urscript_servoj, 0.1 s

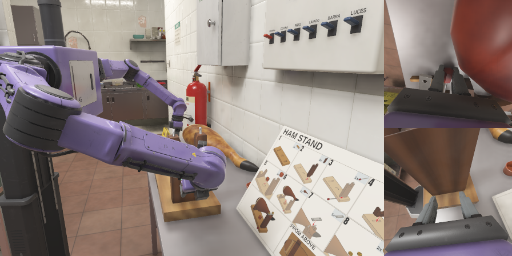R joints 75 57 77 86 119 69 -117, 486 -190 99, -14 73 -67, 98 20 0, 54. L joints 100 74 38 77 88 68 -11, 402 563 19, -13 -3 -99, 22 -98 0, 22. Torso joints 823. Base. Camera 468 -873 469, 2 97 -25, 100 -3 -1
servoj([1.3143, 0.9970, 1.3483, 1.5026, 2.0750, 1.2012, -2.0340]) # right
rq_move(109) # right
servoj([1.7511, 1.2975, 0.6684, 1.3378, 1.5290, 1.1876, -0.1929]) # left
rq_move(197) # left
set_torso([0.823])
set_base([0.000, 0.000, 0.0000])

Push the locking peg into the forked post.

servoj([1.3140, 0.9980, 1.3484, 1.5027, 2.0754, 1.2014, -2.0354]) # right
servoj([1.7688, 1.3130, 0.6747, 1.3528, 1.5015, 1.2139, -0.1917]) # left
rq_move(251) # left
